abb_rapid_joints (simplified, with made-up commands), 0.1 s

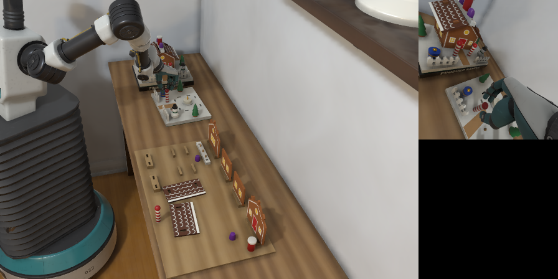R joints -27 139 127 19 -27 119, 523 -249 85, 2 -3 -100, 100 6 2, 27, tips 15 26 125, 24 67 125, 7 68 126, -10 40 66, -21 39 59. Torso joints 185. Base. Camera -459 -1390 955, 59 53 -60, 69 -73 3
MoveAbsJ [-26.6,139.0,126.6,18.8,-27.0,119.1], v10, fine, tool0;
g_MoveTo 26.8;
Set_thumb [15.0,25.8,124.6];
Set_index [24.2,67.2,125.3];
Set_middle [6.5,68.1,125.8];
Set_ring [-9.7,40.3,65.5];
Set_little [-21.2,38.8,59.3];
Set_torso [184.6];
Set_base [0.0,0.0,0.0];

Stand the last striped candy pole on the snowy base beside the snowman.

MoveAbsJ [-20.3,138.3,129.4,30.3,-27.2,110.2], v500, fine, tool0;
g_MoveTo 31.1;
Set_thumb [15.0,23.9,124.6];
Set_index [23.2,70.1,125.3];
Set_middle [6.5,70.1,125.8];
Set_ring [-9.8,40.3,65.7];
Set_little [-21.0,38.8,59.7];
Set_base [-0.1,-0.1,0.0];
